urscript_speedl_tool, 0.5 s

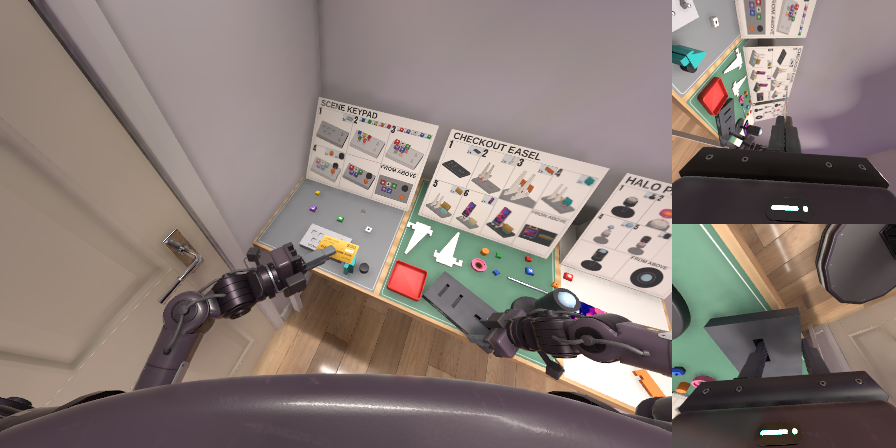R 378 729 173, -22 94 26, -76 0 -65, 49. L -14 499 281, 86 9 50, 0 -98 17, 0. Base. Head 0 54. Camera 753, 0 81 58, 100 0 0

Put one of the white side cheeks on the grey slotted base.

speedl(in_tool([0.003, 0.004, -0.001, -0.03, 0.00, -0.09]), a=5) # right
rq_move(108) # right
speedl(in_tool([-0.001, 0.000, 0.000, 0.00, 0.00, 0.00]), a=5) # left
rq_move(254) # left
set_base([0.000, 0.000, 0.000])
set_head([0.00, 0.00])
